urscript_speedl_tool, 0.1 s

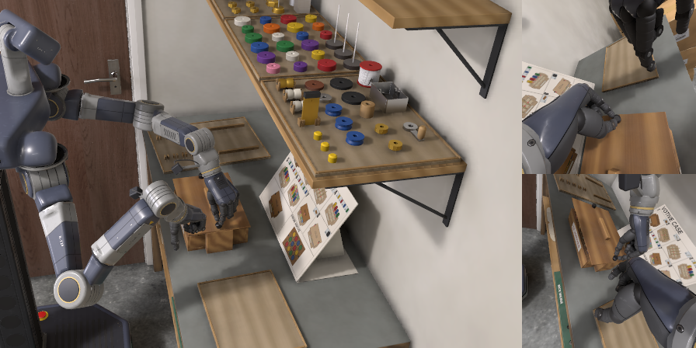R -152 1054 1234, 0 100 0, 47 0 88, 42, tips 15 8 124, 15 86 126, 7 43 74, -10 40 66, -21 39 60. L -64 1088 1362, 0 100 0, -67 0 74, 0, tips 15 -37 124, 16 -55 126, 6 -44 74, -10 -40 66, -22 -39 60. Base. Camera 2026, 3 56 83, 100 -5 0

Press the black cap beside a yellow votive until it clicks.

speedl(in_tool([0.000, 0.000, 0.000, 0.00, 0.00, 0.00]), a=5) # right
rq_move(143) # right
set_thumb([0.000, 0.000, 0.000]) # right
set_index([0.000, 0.000, 0.000]) # right
set_middle([0.000, 0.000, 0.000]) # right
set_ring([0.000, 0.000, 0.000]) # right
set_little([0.000, 0.000, 0.000]) # right
speedl(in_tool([0.000, 0.000, 0.000, 0.00, 0.00, 0.00]), a=5) # left
rq_move(255) # left
set_thumb([0.000, -0.010, 0.000]) # left
set_index([0.000, 0.000, 0.000]) # left
set_middle([0.000, 0.000, 0.000]) # left
set_ring([0.000, 0.000, 0.000]) # left
set_little([0.000, 0.000, 0.000]) # left
set_base([0.000, 0.000, 0.00])
